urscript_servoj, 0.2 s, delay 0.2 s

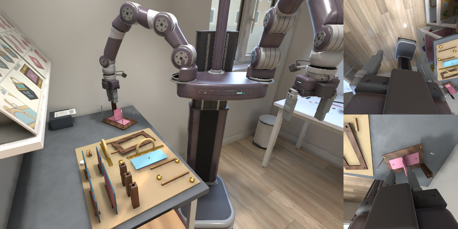R joints 107 35 28 87 0 30 -69, -61 -587 173, 0 0 -100, -61 -79 0, 34. L joints -4 16 13 107 0 45 4, 425 163 325, 0 0 -100, 0 -100 0, 94. Torso joints 819. Base. Camera 923 -259 578, -89 2 -45, 1 100 1
servoj([1.8673, 0.6053, 0.4955, 1.5146, -0.0021, 0.5201, -1.2051]) # right
rq_move(162) # right
servoj([-0.0659, 0.2851, 0.2202, 1.8591, -0.0009, 0.7775, 0.0666]) # left
rq_move(0) # left
set_torso([0.819])
set_base([0.000, 0.000, 0.0000])

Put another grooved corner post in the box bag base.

servoj([1.5848, 0.4486, 0.5874, 1.7183, 0.0054, 0.3897, -0.8430]) # right
rq_move(154) # right
servoj([-0.0656, 0.2860, 0.2199, 1.8581, 0.0004, 0.7786, 0.0653]) # left
set_base([0.000, 0.000, 0.0003])
